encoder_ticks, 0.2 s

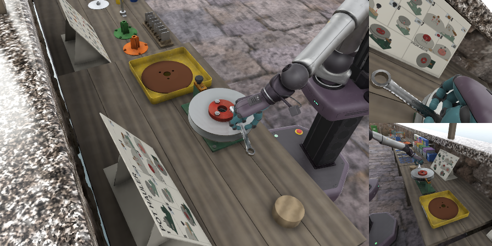R joints -45 25 -14 89 -34 36 60, 580 270 936, 10 -3 -99, 99 -5 11, 5, tips 18 33 106, 18 60 108, 6 44 66, -10 42 59, -21 41 53. Torso joints 536. Base. Camera 916 874 1674, -16 -66 -73, -98 22 1
1536,2334,1891,3059,1656,2461,2726,5,18,33,106,18,60,108,6,44,66,-10,42,59,-21,41,53,536,0,0,2048

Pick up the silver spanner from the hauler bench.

1520,2342,1877,3085,1635,2442,2764,0,18,35,104,19,55,105,6,44,67,-10,42,58,-21,41,53,536,0,0,2048
